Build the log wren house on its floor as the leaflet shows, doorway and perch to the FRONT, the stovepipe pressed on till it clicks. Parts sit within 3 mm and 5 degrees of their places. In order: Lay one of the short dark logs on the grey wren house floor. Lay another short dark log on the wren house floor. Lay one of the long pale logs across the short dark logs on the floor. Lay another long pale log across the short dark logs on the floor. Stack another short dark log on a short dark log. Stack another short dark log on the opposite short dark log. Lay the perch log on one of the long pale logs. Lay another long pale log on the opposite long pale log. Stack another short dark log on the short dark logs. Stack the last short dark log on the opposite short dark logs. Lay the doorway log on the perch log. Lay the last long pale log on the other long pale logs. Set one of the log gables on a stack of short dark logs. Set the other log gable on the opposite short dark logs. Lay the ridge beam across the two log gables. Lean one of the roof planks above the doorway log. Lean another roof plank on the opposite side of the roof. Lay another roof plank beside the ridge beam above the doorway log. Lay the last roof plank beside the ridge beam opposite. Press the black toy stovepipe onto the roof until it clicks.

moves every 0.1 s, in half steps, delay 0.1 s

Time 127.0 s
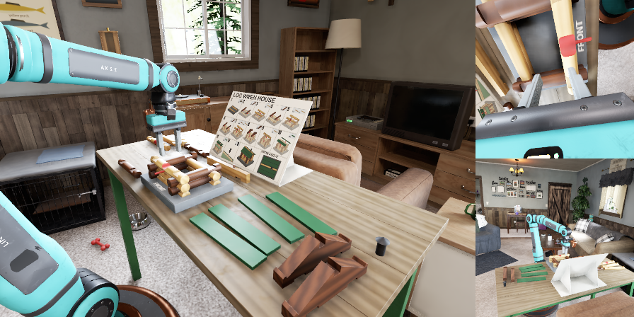C522 R441572451500600500423500436047

R463502620
R463504620
R465508621502498501500
R465508621
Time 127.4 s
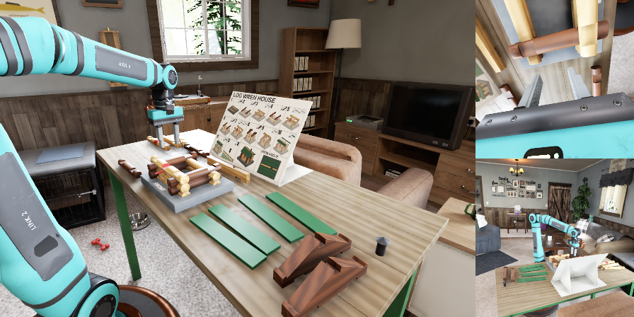C522 R435572473500600500423500436047

R464510621
R464510621
R464512621
R465512619
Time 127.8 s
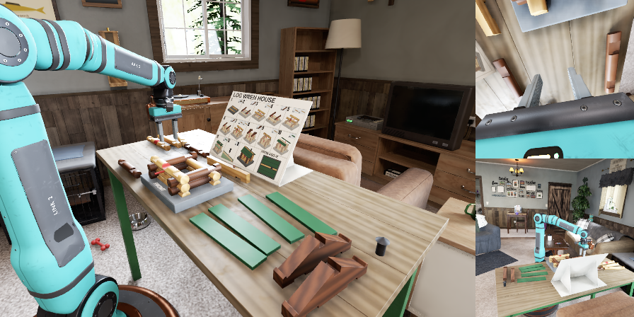C522 R429574492500600500423500436047

R465514619
R466514618
R466516618
R466516618
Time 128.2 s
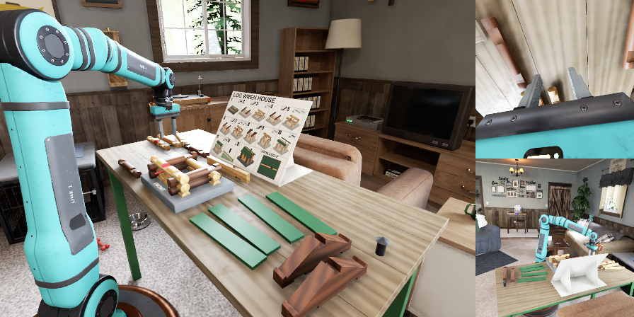C522 R422577517500600500423500436047

R465518617
R465518617501498498500
R465520617
R467522616
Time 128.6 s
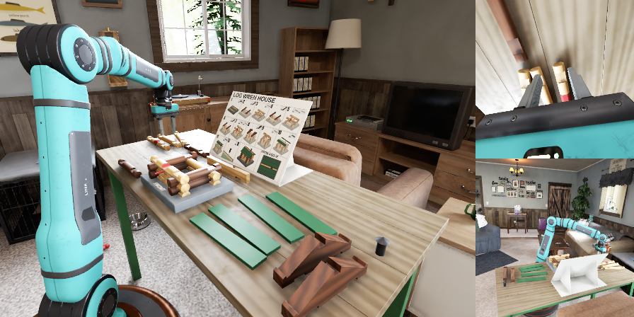C522 R416581539501600500424500435047

R467524613
R470526603502500501500
R474526589
R482528564
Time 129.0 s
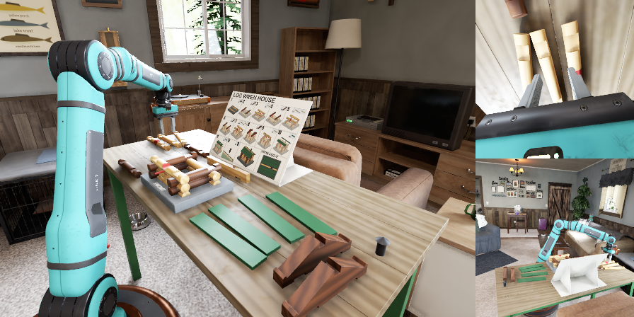C522 R410586558500600499424500435047

R488526539
R493518518
R498508506
R500502500
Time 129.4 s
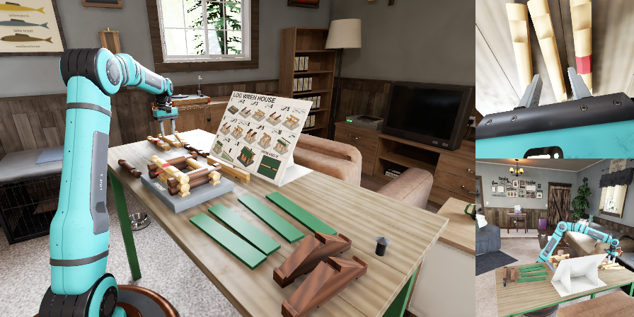C522 R409590564500600500424500435047

hold
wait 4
R501494496
hold
hold
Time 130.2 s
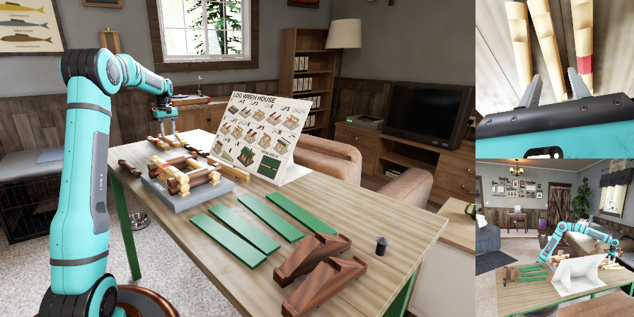C522 R409590564500600500424500435047

hold
hold
R500516497
R500532497
R500544497
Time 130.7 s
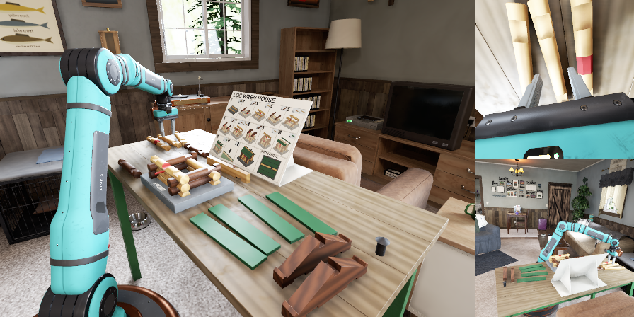C522 R409592564500600500424500435047

R500540497
R500526497
R500512497
R500502497
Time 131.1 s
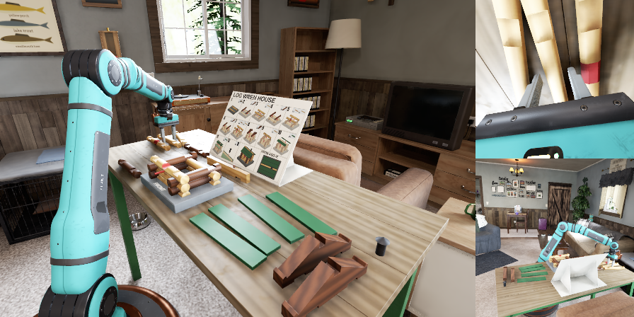C522 R409599564500600500424500435047

hold
R500496497500500500479
hold
hold
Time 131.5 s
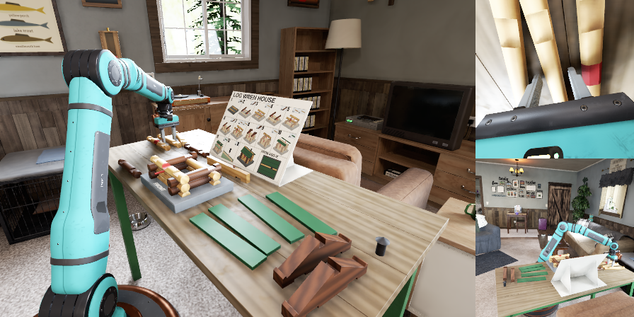C522 R409599564500600500424500435037

hold
hold
R498496499500500500497
hold
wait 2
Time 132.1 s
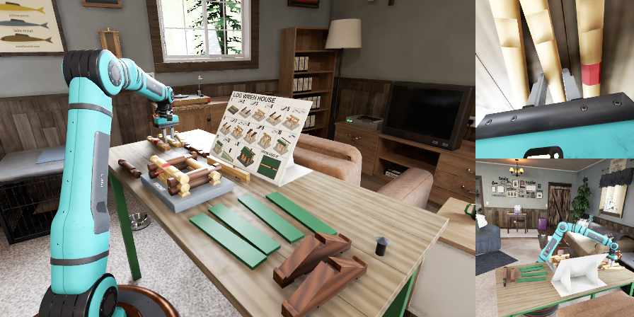C522 R409599564500600500424500435028

R500478497
R502458494
R511436475
R523428451
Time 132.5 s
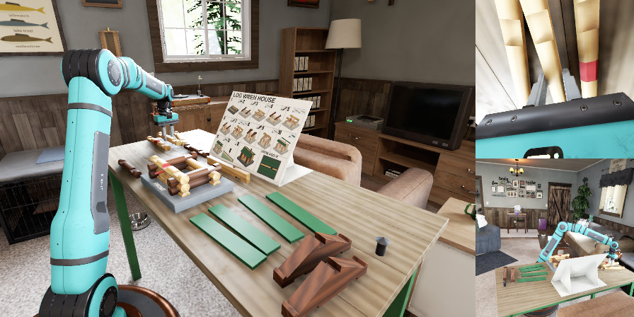C522 R409594563500600500424500435028

R538432422
R548444401
R553458388
R555464384
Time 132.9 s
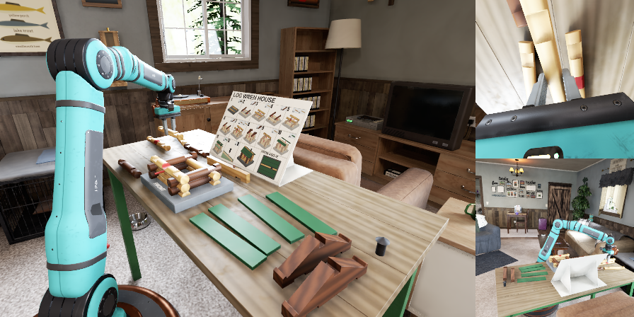C522 R417584547500600500424500435028

R554468381
R555472381500502500500
R556474379
R557476380
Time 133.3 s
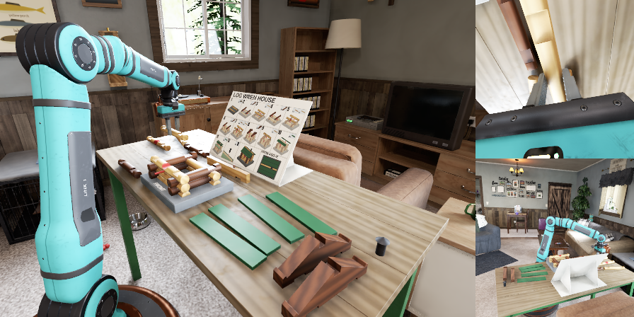C522 R427579526499600501423500436028

R558478381
R556480380
R556482380
R558482379
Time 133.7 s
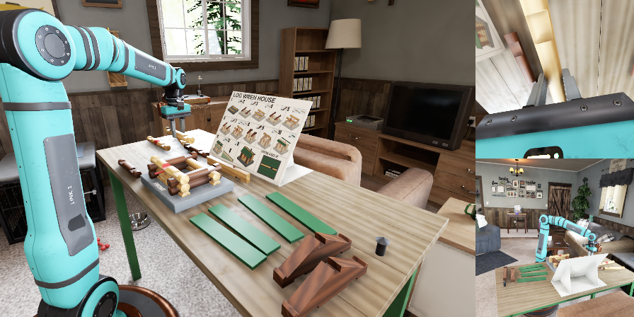C522 R438576504499600501423500436028

R558484379
R558486379
R558488379
R558488379498502499500
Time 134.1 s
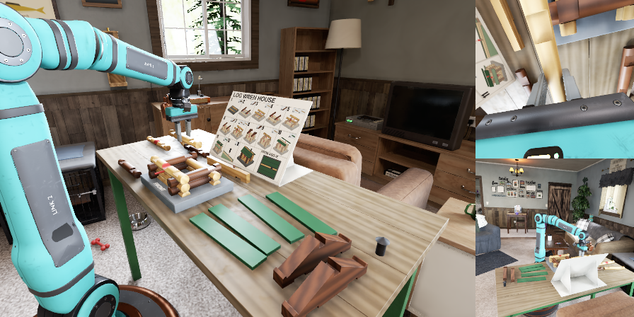C522 R448573483499600501423500436028

R559492380
R558496381
R553500388
R547502402
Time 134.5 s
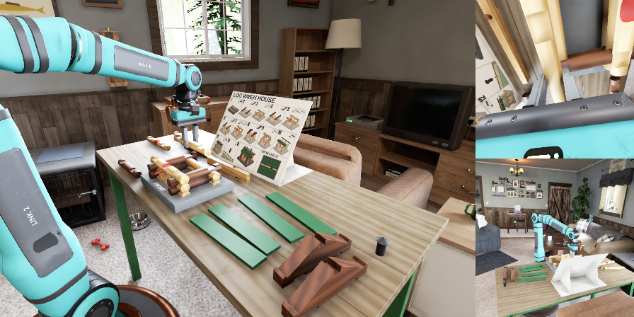C522 R458573462499600501423500436028

R536508426
R525512448
R514516470
R507516485
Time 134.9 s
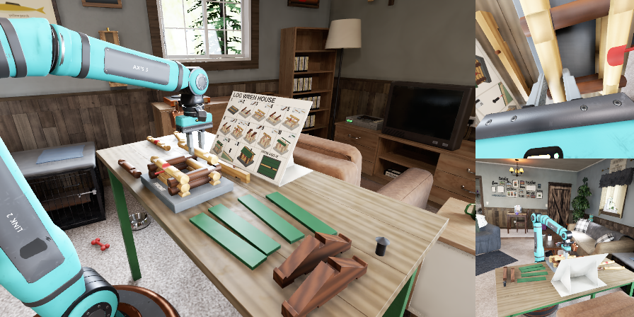C522 R464575451499600501423500436028

hold
hold
hold
hold
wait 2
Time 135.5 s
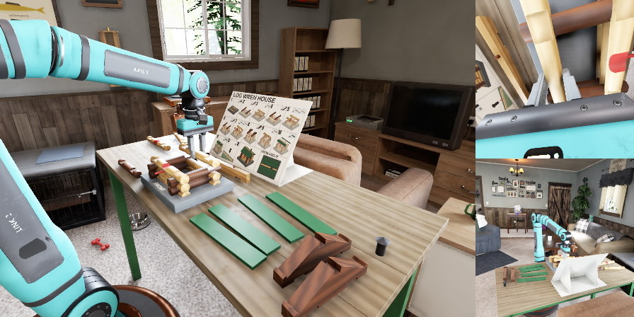C522 R464577450500600500423500436028

R497500500
hold
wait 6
R500502497
R500506497
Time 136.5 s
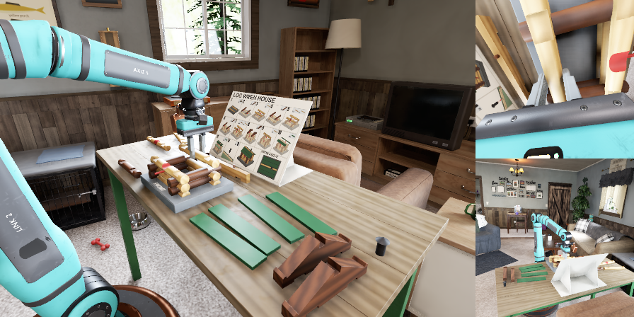C522 R464577450500600500423500436028

R500508497
R500510500
R500510500
R498510499
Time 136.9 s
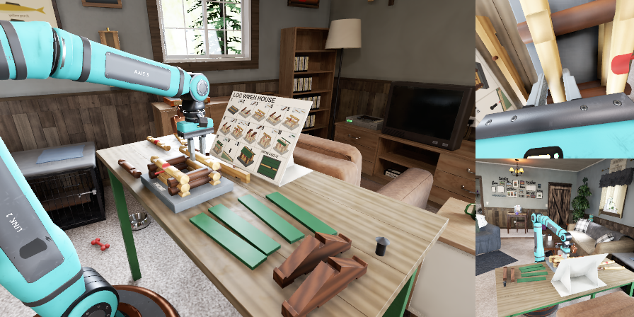C522 R464579450500600500423500436028

R498510499
R498510499
R498510499
R498508499
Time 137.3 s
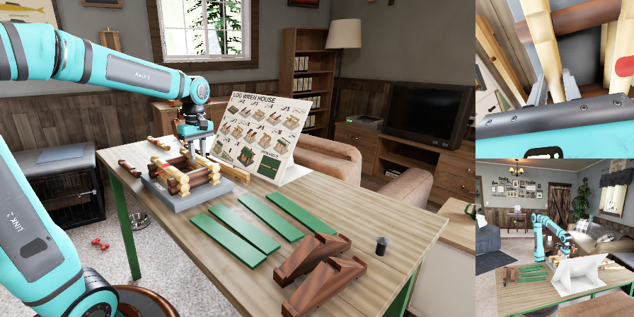C522 R464582450500600500423500436028

hold
R498498499
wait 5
R500498497500500500514
hold
hold
R498498499
hold
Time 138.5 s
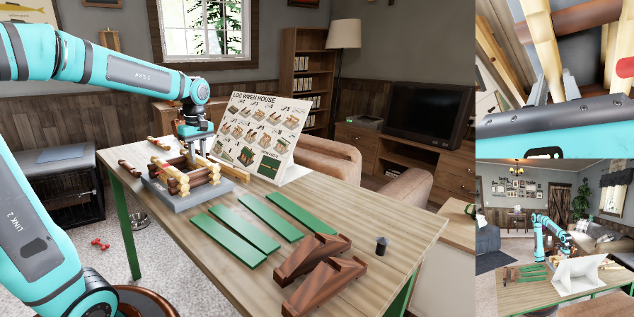C522 R464582450500600500423500436028

hold
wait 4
R498482499
R494464501
R474448507
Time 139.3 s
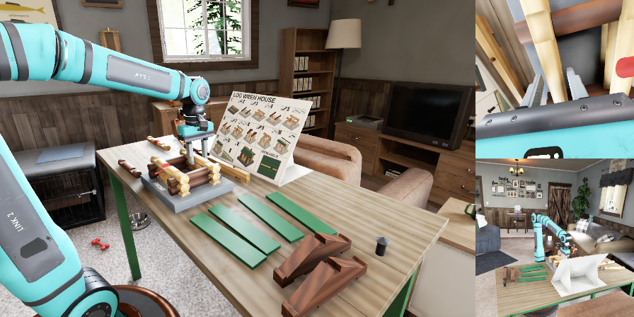C522 R464580450500600500423500436042

R450446516
R420458528
R401476535500498500505
R390490539
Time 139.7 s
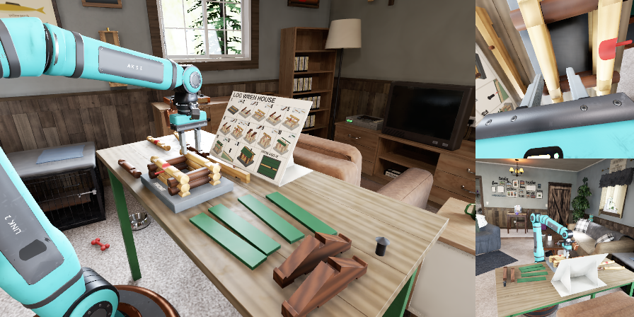C522 R454572454500600500423500436043

R387498539
R387504538502498501500
R386510540
R387514541
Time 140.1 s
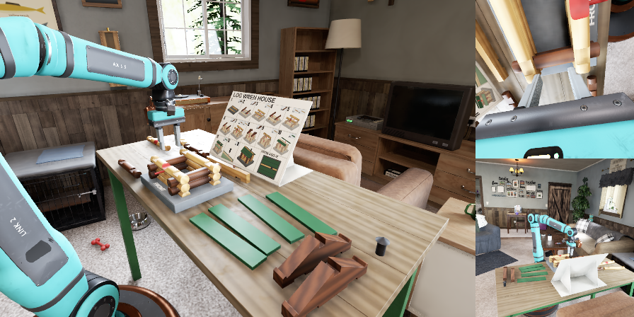C522 R434572461501600500424501435047

R387520540500498503500
R388524539
R388528539502498501500
R392532539502498501500
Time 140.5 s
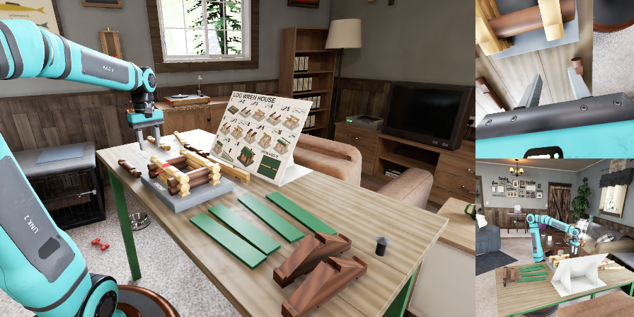C522 R414575469501600500424500435047

R396540537
R409548532
R424552526
R451550516
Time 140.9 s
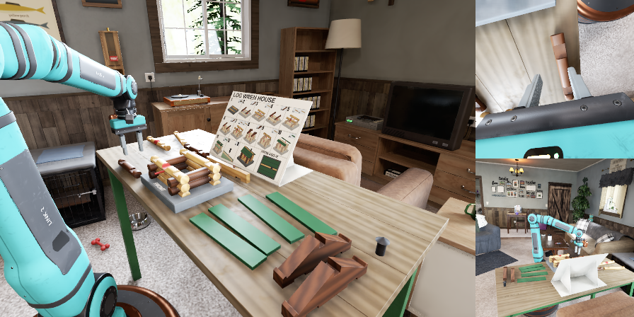C522 R396583475501600500425501434047

R474544509
R490528502
R496514499
hold
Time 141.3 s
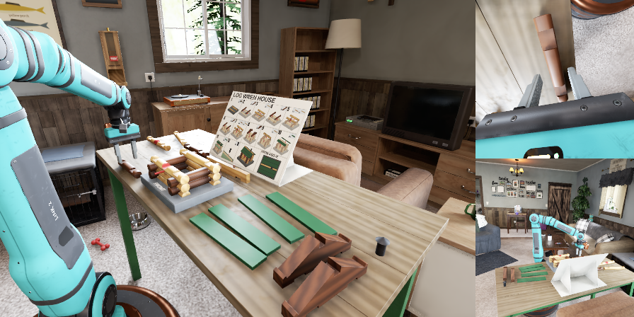C522 R392590477500600500425500434047

hold
hold
R500516497500498500500
R501534496
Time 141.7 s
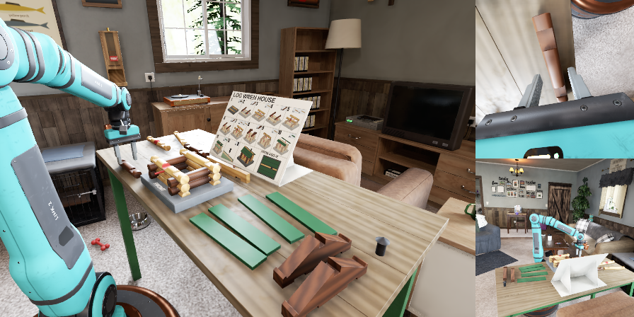C522 R391591477500600500425500434047

R501544496
R500540497
R500526497
R500514497
